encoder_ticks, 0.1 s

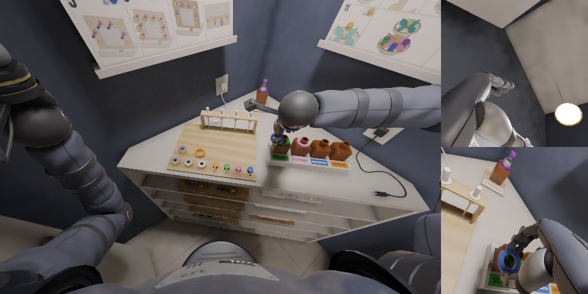R joints 105 50 -103 131 -121 97 -74, 468 -215 1008, 2 -6 -100, 89 -45 4, 37, tips 15 19 125, 24 71 126, 6 72 125, -10 41 58, -22 41 53. L joints 31 13 7 141 -26 0 108, 344 219 1435, 32 -63 70, 20 -68 -71, 96, tips 15 12 123, 21 -106 124, 4 -106 125, -13 -107 122, -28 -104 102. Torso joints 685. Camera 126 -4 1390, 62 -3 -78, -4 -100 0
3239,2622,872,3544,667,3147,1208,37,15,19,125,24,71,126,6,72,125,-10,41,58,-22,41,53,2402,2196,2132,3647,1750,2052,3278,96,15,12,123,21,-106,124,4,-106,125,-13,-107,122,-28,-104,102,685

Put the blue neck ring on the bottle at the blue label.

3266,2741,847,3564,642,3109,1114,22,16,27,123,23,66,125,6,68,125,-10,41,58,-21,41,53,2392,2190,2135,3650,1749,2061,3276,96,15,12,123,21,-106,124,4,-106,125,-13,-107,122,-28,-104,102,689
